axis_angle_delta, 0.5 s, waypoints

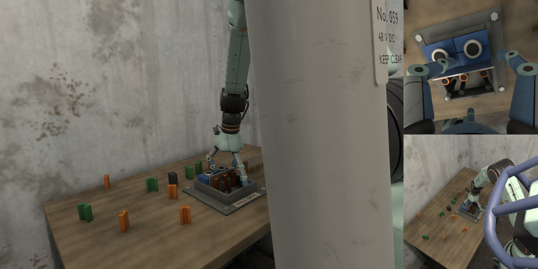R 454 -225 71, 19 -3 -98, -67 -73 -11, 125, tips 0 -39 145, 54 28 147, -96 56 128. Base. Camera -123 319 397, 77 -59 -24, -62 -78 -6

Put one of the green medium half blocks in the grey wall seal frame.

position: 0.0 0.0 0.3; gripper: 11.9; thumb: 0.0 0.4 0.1; index: -0.4 0.1 0.0; middle: -0.1 0.1 -0.2
